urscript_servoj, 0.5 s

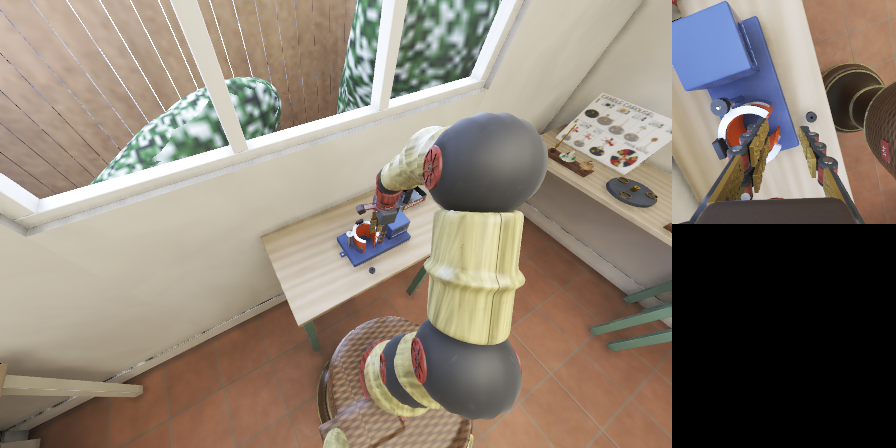R joints 22 -3 37 106 -1 39 77, 448 -173 180, 1 -1 -100, -99 16 -2, 40. Torso joints 253. Camera 43 162 916, 55 -23 -80, -38 -93 0
servoj([0.3917, -0.0557, 0.6511, 1.8489, -0.0107, 0.6771, 1.3501])
rq_move(178)
set_torso([0.253])

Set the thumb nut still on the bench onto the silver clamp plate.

servoj([0.3782, -0.0801, 0.7533, 1.9659, 0.0013, 0.4919, 0.3015])
